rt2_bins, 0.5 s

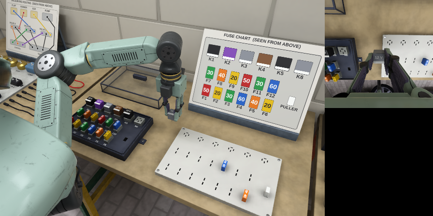R 637 -120 111, 1 -1 -100, 2 -100 1, 27. Base. Camera 80 -411 675, 65 39 -65, 47 -88 -5

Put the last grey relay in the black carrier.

0 119 214 119 128 128 128 255 128 128 128
